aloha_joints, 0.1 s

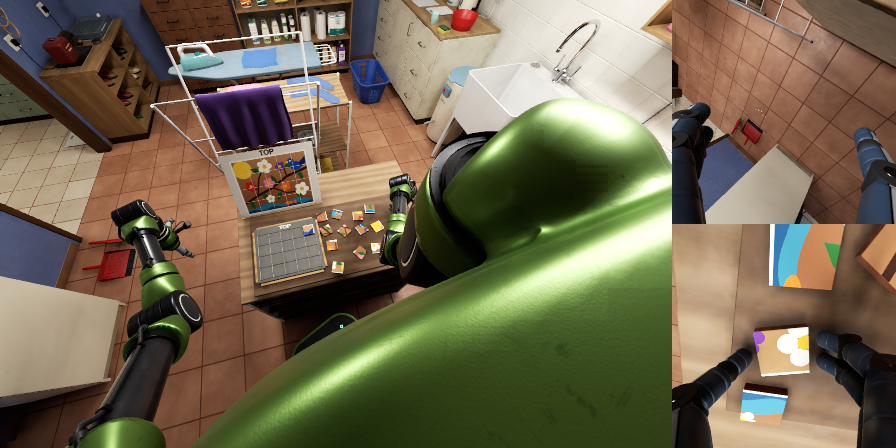R joints 50 16 62 -34 -53 -121, 378 -651 30, 0 0 -100, 8 100 0, 58, tips 0 -38 145, 12 38 147, -12 37 147. L joints 0 37 56 0 -104 0, 727 220 182, 48 0 -88, -88 0 -48, 126, tips 0 75 145, 12 -74 147, -12 -74 147. Torso joints 798. Base. Head -37 61. Camera 87 -41 955, 38 -29 -88, -60 -80 0
[0.000, 0.645, 0.978, 0.000, -1.821, -0.001, 1.00, 0.000, 0.075, 0.145, 0.012, -0.074, 0.147, -0.012, -0.074, 0.147, 0.876, 0.281, 1.089, -0.595, -0.922, -2.107, 0.46, 0.000, -0.038, 0.145, 0.012, 0.038, 0.147, -0.012, 0.037, 0.147, 0.798, 0.000, 0.000, 0.000, -0.641, 1.069]

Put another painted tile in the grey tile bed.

[-0.001, 0.646, 0.976, 0.000, -1.820, 0.000, 1.00, 0.000, 0.075, 0.145, 0.012, -0.074, 0.147, -0.012, -0.074, 0.147, 0.876, 0.286, 1.071, -0.600, -0.909, -2.097, 0.47, 0.000, -0.038, 0.145, 0.012, 0.038, 0.147, -0.012, 0.038, 0.147, 0.798, 0.000, 0.000, 0.000, -0.640, 1.068]
